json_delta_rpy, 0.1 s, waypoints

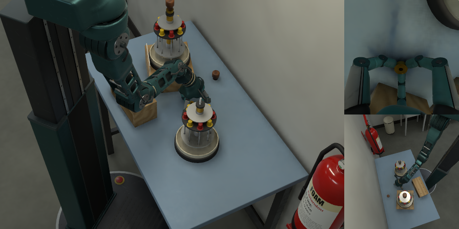R 188 378 -1, 0 0 -100, -83 -56 0, 23, tips 0 -21 136, 16 9 136, -17 10 136. Base. Camera 619 -771 1503, -25 56 -79, 91 42 1

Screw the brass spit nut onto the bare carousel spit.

{"arm": {"position": {"x": 0.5, "y": 0.3, "z": 5.3}, "rotation": {"roll": -0.3, "pitch": 0.0, "yaw": -0.6}, "grip": 0.04, "thumb": {"thumb_x": 0.0, "thumb_y": 8.6, "thumb_z": -4.5}, "index": {"index_x": -10.4, "index_y": -6.1, "index_z": -7.0}, "middle": {"middle_x": 10.4, "middle_y": -6.2, "middle_z": -7.0}}, "base": {"forward": 0.4, "left": 0.0, "turn_left": 0.0}}
